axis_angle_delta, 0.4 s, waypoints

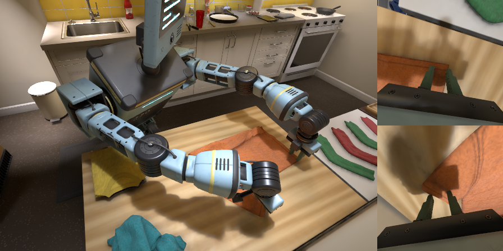R 714 -7 31, 12 32 -94, -94 35 0, 34. L 728 286 25, 6 17 -98, 94 -35 0, 28. Base. Camera 707 -412 648, -47 56 -68, 74 67 4

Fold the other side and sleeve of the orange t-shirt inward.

right position: 0.1 0.0 -1.4
left position: 0.2 0.1 -1.2
base: -0.1 0.0 0.0
